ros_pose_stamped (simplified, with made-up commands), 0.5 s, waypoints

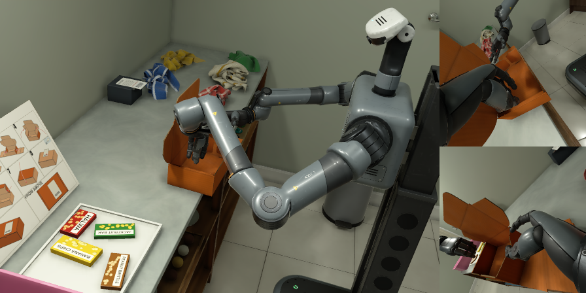R 545 -145 892, -1 100 -7, 99 0 -15, 70, tips 18 31 122, 27 83 124, 6 153 101, -22 146 96. L 547 142 922, 0 5 -100, -5 100 5, 8, tips 17 -37 123, 26 -72 125, 6 -51 125, -13 -52 121. Base. Camera 193 1368 1723, 20 -84 -51, -95 -29 11
right_pose: {position: {x: 0.5447, y: -0.1449, z: 0.8918}, orientation: {x: -0.551, y: -0.479, z: -0.442, w: 0.521}}
right_gripper: {position: 0.0700}
right_thumb: {thumb_x: 0.0176, thumb_y: 0.0314, thumb_z: 0.1222}
right_index: {index_x: 0.0269, index_y: 0.0832, index_z: 0.1239}
right_middle: {middle_x: 0.0056, middle_y: 0.1526, middle_z: 0.1013}
right_ring: {ring_x: -0.0220, ring_y: 0.1456, ring_z: 0.0958}
left_pose: {position: {x: 0.5467, y: 0.1415, z: 0.9219}, orientation: {x: -0.024, y: 0.999, z: 0.023, w: 0.002}}
left_gripper: {position: 0.0082}
left_thumb: {thumb_x: 0.0171, thumb_y: -0.0370, thumb_z: 0.1235}
left_index: {index_x: 0.0258, index_y: -0.0720, index_z: 0.1246}
left_middle: {middle_x: 0.0056, middle_y: -0.0513, middle_z: 0.1249}
left_ring: {ring_x: -0.0130, ring_y: -0.0521, ring_z: 0.1212}
base: {forward: 0.0000, left: 0.0000, turn_left: 0.000}

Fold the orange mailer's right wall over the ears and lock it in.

right_pose: {position: {x: 0.5436, y: -0.1534, z: 0.8955}, orientation: {x: -0.552, y: -0.479, z: -0.442, w: 0.521}}
right_thumb: {thumb_x: 0.0175, thumb_y: 0.0315, thumb_z: 0.1221}
right_index: {index_x: 0.0267, index_y: 0.0820, index_z: 0.1239}
right_middle: {middle_x: 0.0056, middle_y: 0.1536, middle_z: 0.1007}
right_ring: {ring_x: -0.0219, ring_y: 0.1459, ring_z: 0.0957}
left_pose: {position: {x: 0.5467, y: 0.1414, z: 0.9226}, orientation: {x: -0.024, y: 0.999, z: 0.023, w: 0.002}}
left_gripper: {position: 0.0006}
left_thumb: {thumb_x: 0.0176, thumb_y: -0.0457, thumb_z: 0.1215}
left_index: {index_x: 0.0253, index_y: -0.0670, index_z: 0.1241}
left_middle: {middle_x: 0.0056, middle_y: -0.0493, middle_z: 0.1239}
left_ring: {ring_x: -0.0130, ring_y: -0.0528, ring_z: 0.1212}
